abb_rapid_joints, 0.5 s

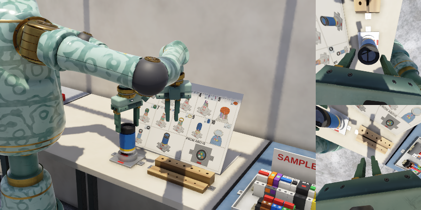R joints 75 60 -81 110 -133 106 -49, 417 -300 236, 0 0 -100, 90 -43 -1, 17. L joints 70 -6 -96 79 100 -100 -141, 358 -102 140, 0 0 -100, -98 -19 0, 73. Torso joints 479. Base. Camera -263 -1272 748, 50 78 -37, 84 -53 2
T_ROB_R: MoveAbsJ [75.2,60.2,-80.9,109.5,-133.0,105.9,-49.0], vmax, fine, tool0;
T_ROB_R: g_MoveTo 16.8;
T_ROB_L: MoveAbsJ [70.3,-5.8,-95.5,79.5,99.9,-100.3,-140.7], vmax, fine, tool0;
T_ROB_L: g_MoveTo 73.0;
Set_torso [479.3];
Set_base [0.0,0.0,0.0];

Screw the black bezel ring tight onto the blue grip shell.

T_ROB_R: MoveAbsJ [75.1,60.2,-80.9,109.5,-133.0,105.9,-49.0], vmax, fine, tool0;
T_ROB_L: MoveAbsJ [76.9,10.8,-96.3,99.4,105.0,-100.9,-126.4], vmax, fine, tool0;
Set_base [-0.1,-0.1,0.0];
